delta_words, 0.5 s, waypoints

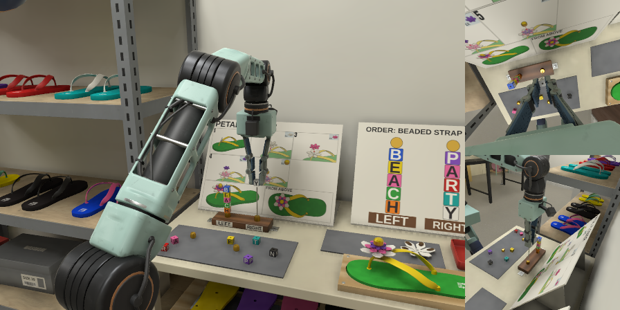R 59 355 1031, 0 100 0, 94 0 -33, 15. Base. Camera 502, -1 27 96, 100 3 0

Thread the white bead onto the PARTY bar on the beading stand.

R down 43 close 7
